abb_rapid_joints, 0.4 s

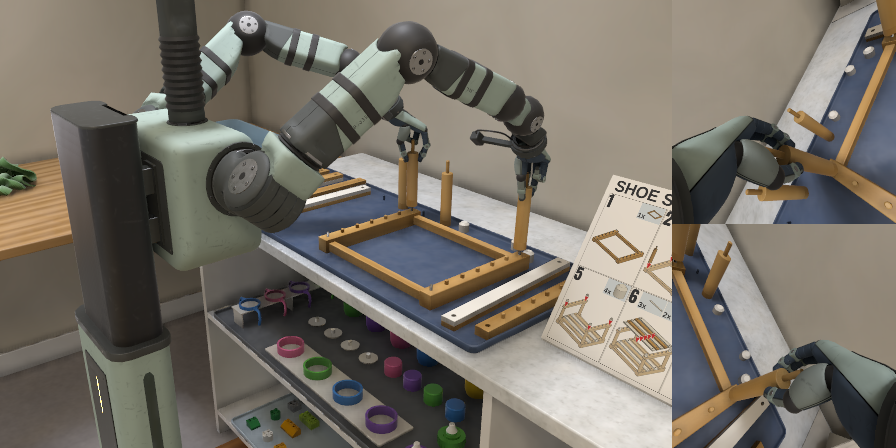R joints 139 16 -2 81 -11 -25 -27, 632 -267 172, 0 1 -100, 94 34 0, 19, tips 13 23 104, 20 55 105, 6 54 105, -8 36 47. L joints 131 7 36 79 26 -18 -27, 631 58 172, -1 0 -100, -94 35 1, 18, tips 13 -24 104, 20 -54 105, 5 -55 105, -8 -36 47. Torso joints 675. Base. Camera -428 -1072 634, 55 75 -38, 80 -60 -2
T_ROB_R: MoveAbsJ [138.9,15.9,-2.3,80.8,-11.2,-25.1,-27.2], vmax, fine, tool0;
T_ROB_R: g_MoveTo 18.7;
T_ROB_R: Set_thumb [13.4,23.3,104.2];
T_ROB_R: Set_index [20.3,54.8,105.4];
T_ROB_R: Set_middle [5.9,54.5,105.3];
T_ROB_R: Set_ring [-8.5,36.0,46.6];
T_ROB_L: MoveAbsJ [131.3,6.8,36.4,78.5,26.3,-17.8,-26.9], vmax, fine, tool0;
T_ROB_L: g_MoveTo 18.2;
T_ROB_L: Set_thumb [13.0,-24.0,103.7];
T_ROB_L: Set_index [20.4,-54.3,104.8];
T_ROB_L: Set_middle [4.9,-55.4,105.0];
T_ROB_L: Set_ring [-8.4,-36.0,47.1];
Set_torso [675.3];
Set_base [0.0,0.0,0.0];

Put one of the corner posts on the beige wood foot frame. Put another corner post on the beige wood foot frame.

T_ROB_R: MoveAbsJ [138.4,16.0,-2.3,80.9,-11.4,-24.5,-27.4], vmax, fine, tool0;
T_ROB_R: g_MoveTo 3.5;
T_ROB_R: Set_thumb [13.4,40.3,99.3];
T_ROB_R: Set_index [18.6,44.7,102.3];
T_ROB_R: Set_middle [5.5,46.2,102.1];
T_ROB_R: Set_ring [-8.5,36.1,46.5];
T_ROB_L: MoveAbsJ [130.9,6.8,36.3,78.8,26.0,-17.1,-26.9], vmax, fine, tool0;
T_ROB_L: g_MoveTo 3.3;
T_ROB_L: Set_thumb [15.3,-44.9,95.8];
T_ROB_L: Set_index [18.5,-43.6,101.1];
T_ROB_L: Set_middle [4.3,-44.4,101.0];
T_ROB_L: Set_ring [-8.4,-36.1,47.2];
